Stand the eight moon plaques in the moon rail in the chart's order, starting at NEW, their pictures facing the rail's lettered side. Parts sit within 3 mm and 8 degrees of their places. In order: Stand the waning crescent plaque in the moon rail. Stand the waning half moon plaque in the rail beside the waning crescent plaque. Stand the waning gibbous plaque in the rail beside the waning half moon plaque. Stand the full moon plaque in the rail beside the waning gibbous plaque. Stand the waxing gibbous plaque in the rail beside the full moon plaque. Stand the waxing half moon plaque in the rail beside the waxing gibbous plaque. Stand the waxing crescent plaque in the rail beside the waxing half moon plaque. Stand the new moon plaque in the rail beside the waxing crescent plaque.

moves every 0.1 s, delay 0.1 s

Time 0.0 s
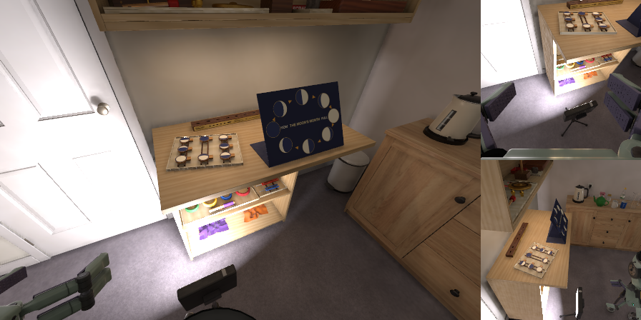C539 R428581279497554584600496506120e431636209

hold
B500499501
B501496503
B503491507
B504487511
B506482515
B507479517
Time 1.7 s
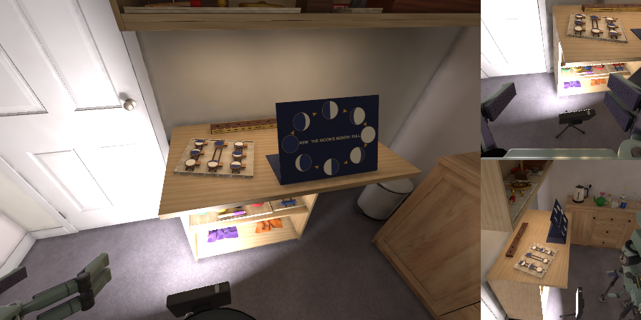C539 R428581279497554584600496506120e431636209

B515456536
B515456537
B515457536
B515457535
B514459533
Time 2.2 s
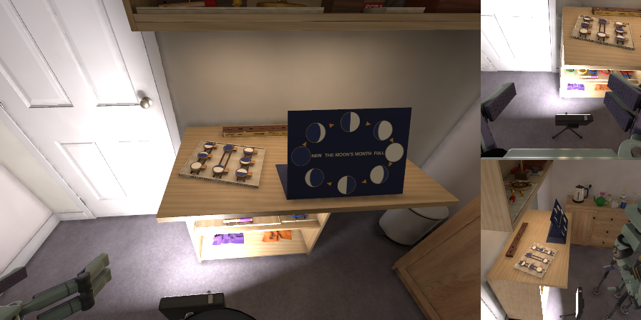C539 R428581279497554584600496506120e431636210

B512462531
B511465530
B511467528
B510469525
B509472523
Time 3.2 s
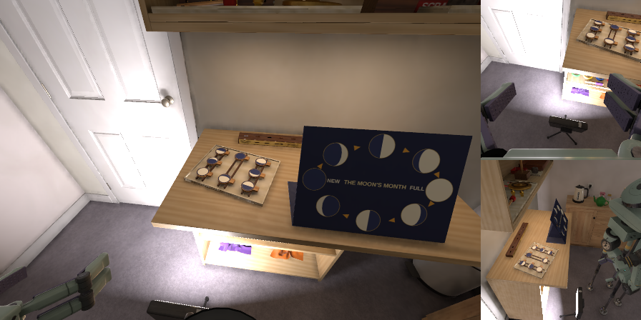C539 R428581279497554584600496506120e431636209

hold
hold
hold
hold
hold
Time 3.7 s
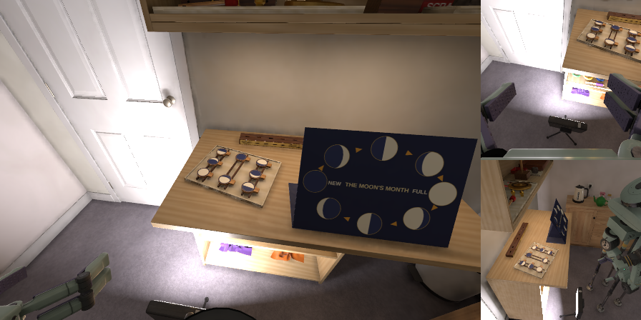C539 R428581279497554584600496506120e431636209

B501498501
B502493505
B504486511
B506478516
B508471521
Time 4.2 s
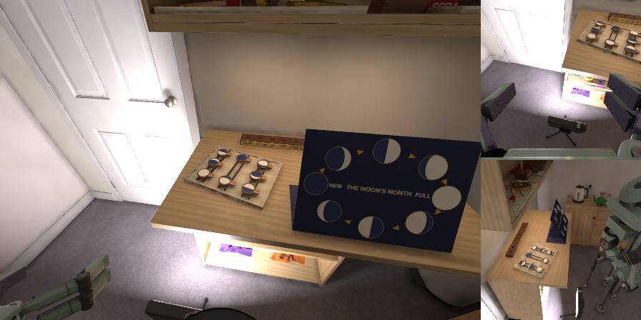C539 R428581279497554584600496506120e431636210

B509466525
B510463527
B511461528
B512461529
B512462529
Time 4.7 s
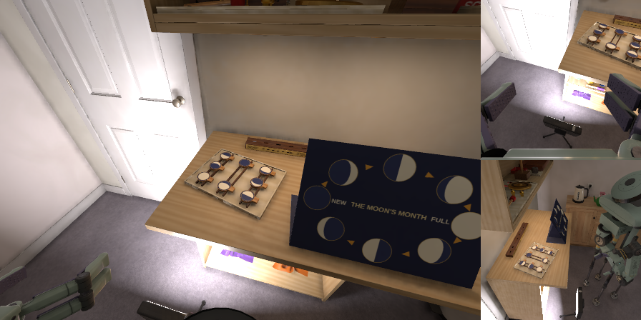C539 R428581279497554584600496505120e431636210

B511464527
B509469523
B507475519
B505481514
B503488509
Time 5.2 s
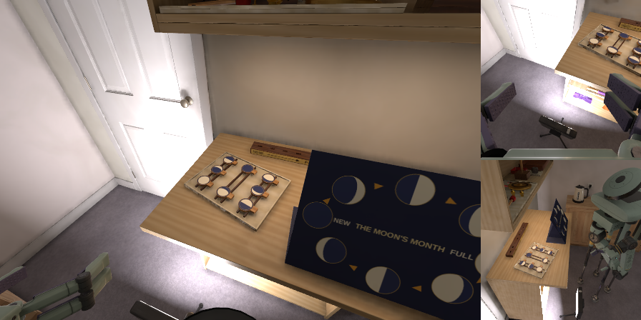C539 R428581279497554584600496506120e430636209

hold
hold
hold
hold
hold
hold
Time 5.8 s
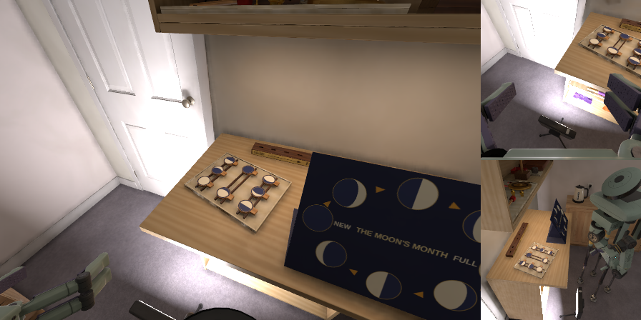C539 R428581279497554584600496506120e431636209

R501494510501503492460
R503488522503506482460
R507484536502508472460
R511482545500508467460e479487525
R518484550495507465460e479485527
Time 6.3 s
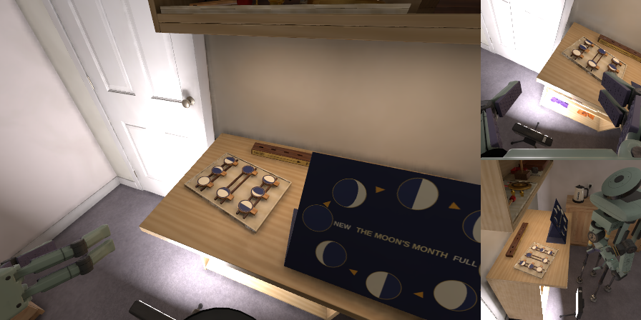C539 R430576288516550585596473498108e426633215

R523491550490505466460e482486528
R529498548486501471467e484486527
R533505546482499476500e484483526
R537511542478497480500e484480525
R540516538476495482500e486478526
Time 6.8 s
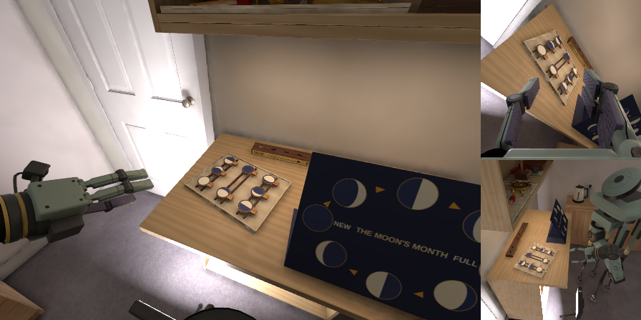C539 R445573316551549570563423509059e416624229

R541519534475494486500e487477526
R543522532474494488500e488475531
R544523530473493490500e489475534
R545525529473492491500e491473537
R545526527474492493500e494474538
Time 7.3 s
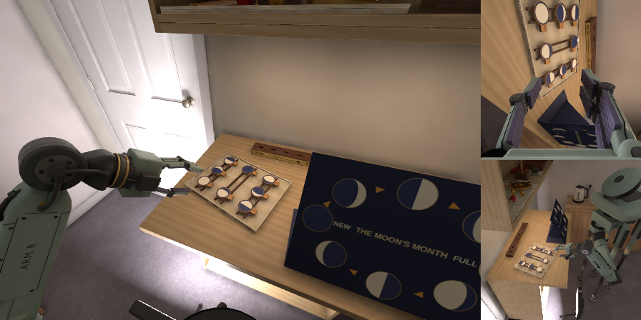C539 R467584334558566548541425553058e409612245

R544526525474492494500e498476542
R544526524474491494500e502479544
R545527523474491494500e507483546
R546527523474490495500e511486548
R547527523474490496500e515488549
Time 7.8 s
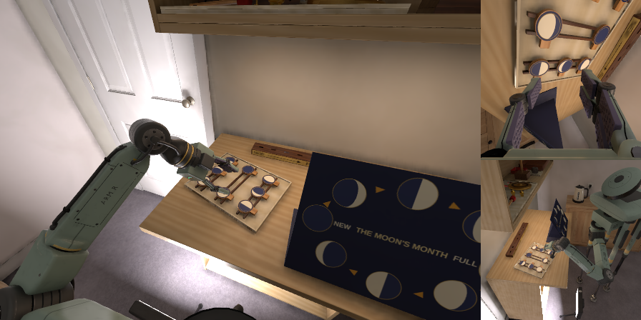C539 R491598347561576522523457587058e409599268

R547528522474490496500e520492550
R545527521475490496500e521496544
R535521516480492497500
R522513510488495498500
R511507505494497499500
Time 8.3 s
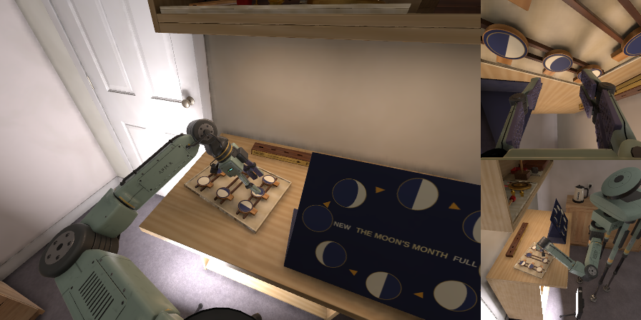C539 R512611357564577498506497600058e418595292

hold
hold
hold
hold
R497504496
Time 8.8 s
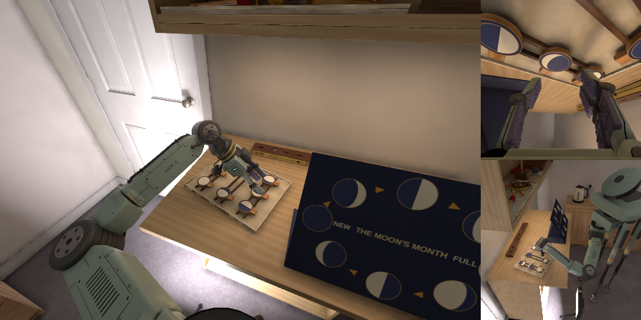C539 R514612358564577497504500600058e420596295

R495508493501499500500
R496511494
R499511498
R500511500
R500509500
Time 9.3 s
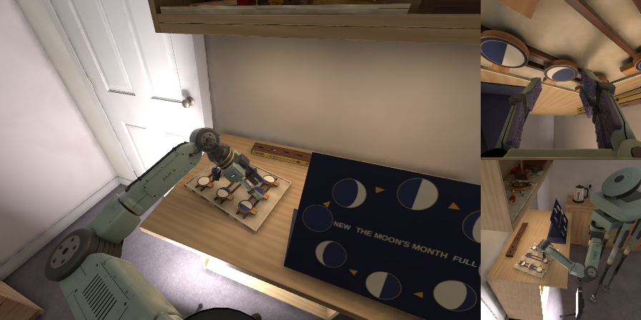C539 R513617356564576498503499600058e419599292

R500505500
R500503500500500500460
R500501500500500500460
R500501500500500500460
R500500500500500500460
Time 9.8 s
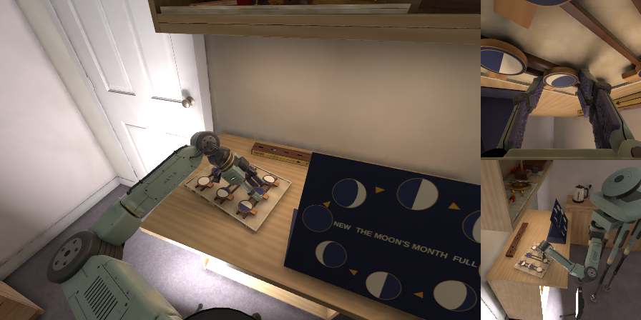C539 R513619356565576498503499600049e419601291

R500500500500500500490
R500500500500500500490
R500500500500500500490
hold
R500499500
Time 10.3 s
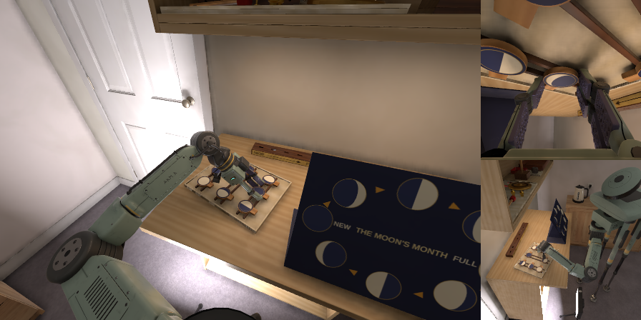C539 R513619356564576498503499600048e419601291

R500493500e499491502
R501486500501501501500
R508475502505504502500
R517468506511507502500
R533472511519512504500e514478525
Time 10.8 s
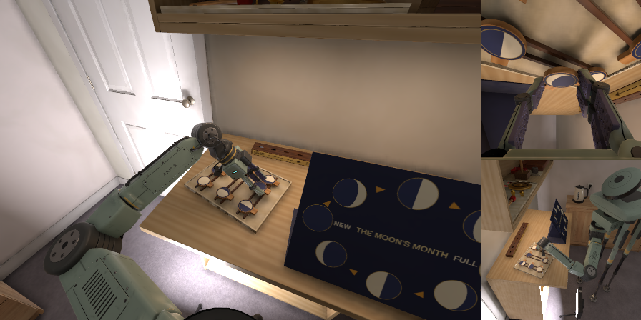C539 R515611357563578500507494600048e419596293

R546483515525515506500e519479529
R553491517527516507500e526483533
R554496518527516506500e529487532
R555500517526516506500e529488529
R555502517525515506500e532489528
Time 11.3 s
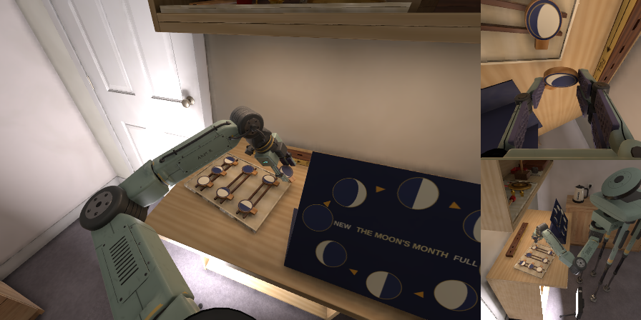C539 R540604365556581518536456582048e431586309

R556503516524515506500e534489527
R555504515524514506500
R555503515524514506500
R555502514524514506500
R556503513524514506500e540490519
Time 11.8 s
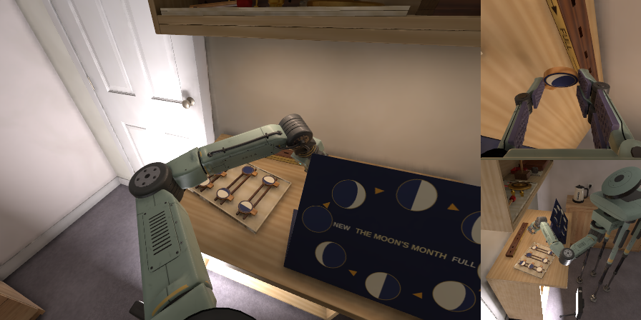C539 R570606373555575537561434544048e450581323

R556503513524514506500
R555502512524514506500
R555501511524513506500
R556502511524513506500
R554502510523513506500e542494507
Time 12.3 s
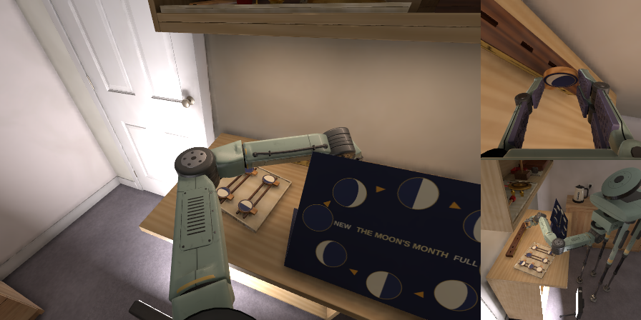C539 R600606380558562553575434496048e473576332

R542501507519510505500e533495504
R527500505513506503500
R513501503507503501500
hold
hold
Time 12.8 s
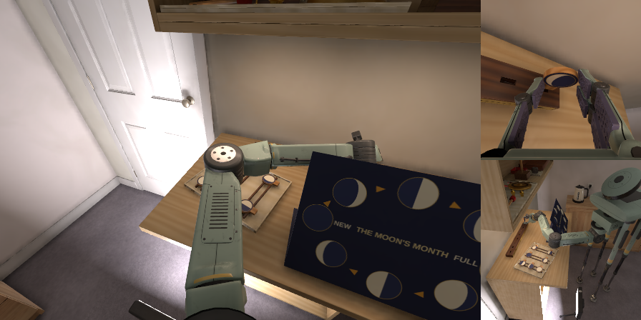C539 R616606383561553559577443471048e489575334

hold
R499503500
R498505501500501500500
R498505501
R499505500
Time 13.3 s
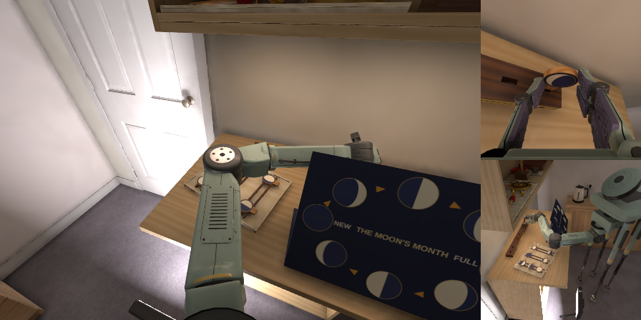C539 R616608383562552559576443470048e488576334

R500504500
R500504500
R500505500
R500506500
hold
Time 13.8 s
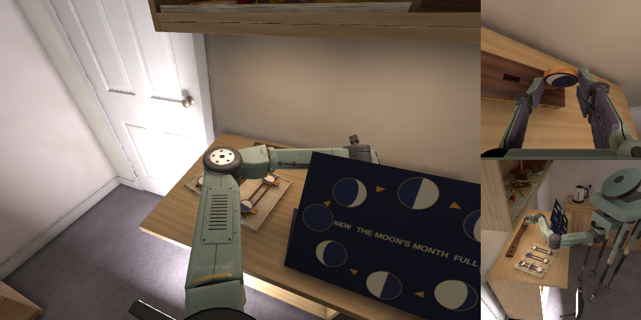C539 R616610383562552558576443470048e488577335

hold
hold
R500502500
R500503500500500500510
R500502500500500500506
hold
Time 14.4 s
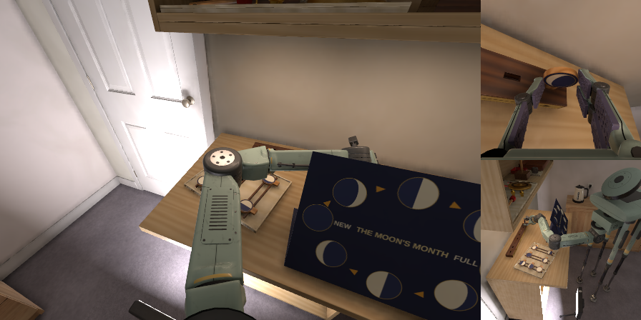C539 R616611383562552558576443470049e488578335

hold
R499501500
R496498498
R493494494
R490489490
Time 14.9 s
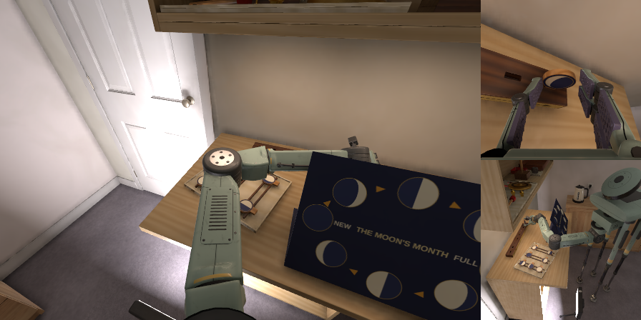C539 R615611382562552558576443470054e487578335

R486489489499499500504
R474493497492495499500
R461499507485491498500
R450502512480489498500
R445503513478487497500e464495491
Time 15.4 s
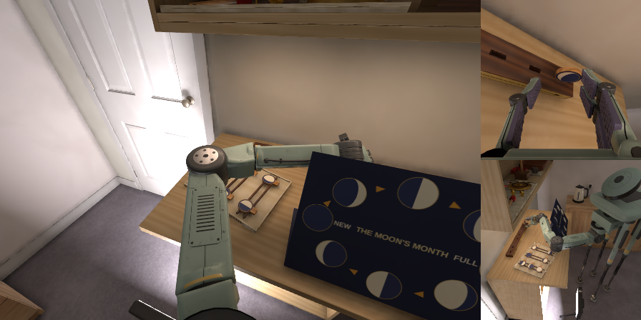C539 R603607380559557557577439482058e477576333

R443503513477486497500
R444503513478487497500
R443503513477487497500
R442502513477487497500
R442502512477487497500e473503487
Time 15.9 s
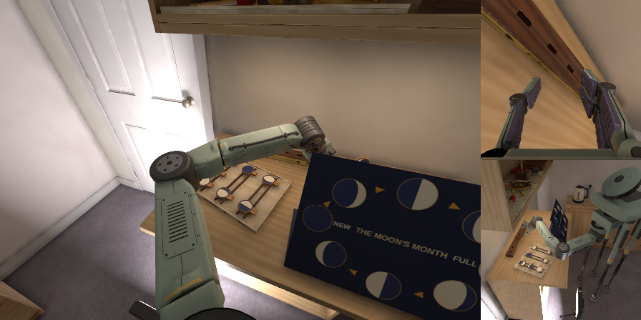C539 R573609387551575543572436526058e459577328

R443502511478487497500e475502487
R441502511478486496500
R442501510478487495500
R442503510478487495500
R443502510479487495500e485503491
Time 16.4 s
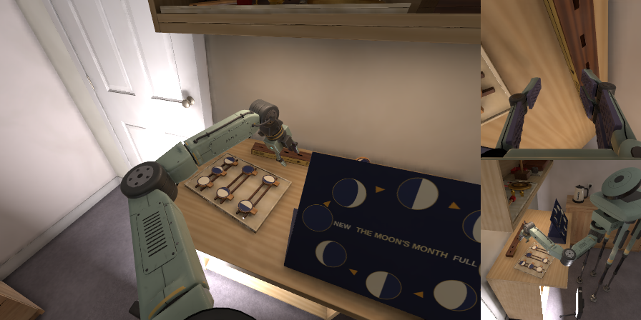C539 R546610392549584525559448562058e446580321

R443502509480487495500e487499492
R443501508480488495500e490501493
R443502508480488494500e493503495
R443502508481487494500e495502497
R444501508482487494500e497500498
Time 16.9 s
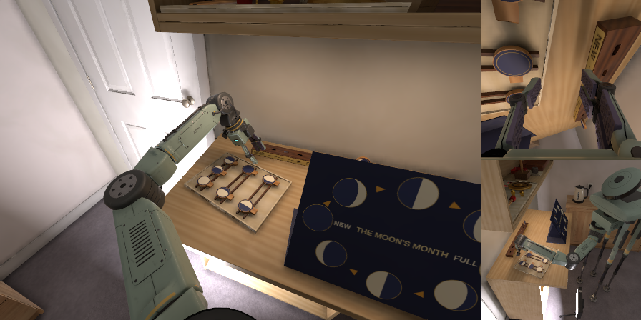C539 R512611397555583502534475591058e440582317

R446501507482487494500e501499501
R458501505486490495500e502498501
R472501503491493497500e502497502
R487501501e502501502
R496500501499499501500e502501502
